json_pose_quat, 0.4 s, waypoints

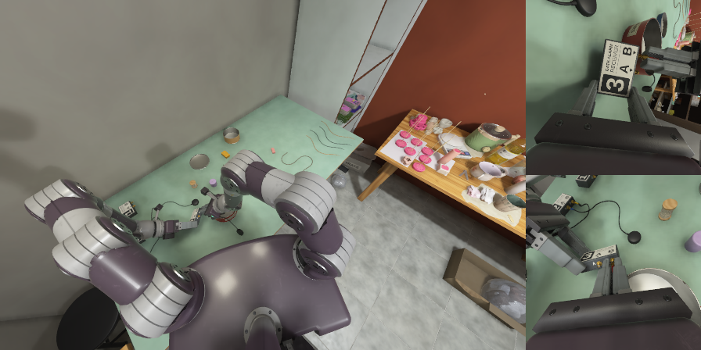R 390 162 81, 30 66 -69, 88 -47 -6, 8. L 345 232 50, 12 -74 -66, -30 -67 68, 54. Base. Camera 12 -16 843, 54 -15 -83, -26 -97 0
{"right": {"position": [0.390, 0.162, 0.081], "rotation": [0.228, -0.793, -0.464, -0.324], "gripper": 0.008}, "left": {"position": [0.345, 0.232, 0.050], "rotation": [0.392, 0.905, -0.114, 0.118], "gripper": 0.054}, "base": [0.000, 0.000, 0.000]}

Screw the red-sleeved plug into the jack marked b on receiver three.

{"right": {"position": [0.390, 0.164, 0.081], "rotation": [0.193, -0.741, -0.542, -0.345], "gripper": 0.000}, "left": {"position": [0.345, 0.232, 0.051], "rotation": [0.394, 0.904, -0.121, 0.117], "gripper": 0.045}}
